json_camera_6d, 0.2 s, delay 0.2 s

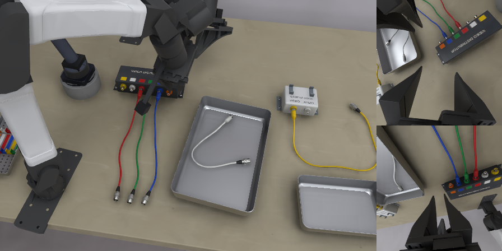R -32 -85 794, 14 23 96, -94 -29 20, 22. L -5 -195 868, -13 92 37, -59 -37 72, 75. Camera 693, 1 -58 -81
{"right": {"position": [-0.032, -0.085, 0.794], "rotation": [-0.325, 0.930, -0.173, -0.935, -0.289, 0.204], "gripper": 0.022}, "left": {"position": [-0.005, -0.195, 0.868], "rotation": [-0.794, 0.127, -0.594, -0.594, -0.368, 0.715], "gripper": 0.075}}

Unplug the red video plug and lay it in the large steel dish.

{"right": {"position": [-0.110, -0.095, 0.812], "rotation": [-0.159, 0.971, -0.176, -0.984, -0.143, 0.103], "gripper": 0.022}, "left": {"position": [-0.005, -0.195, 0.868], "rotation": [-0.794, 0.126, -0.594, -0.594, -0.368, 0.716], "gripper": 0.075}}
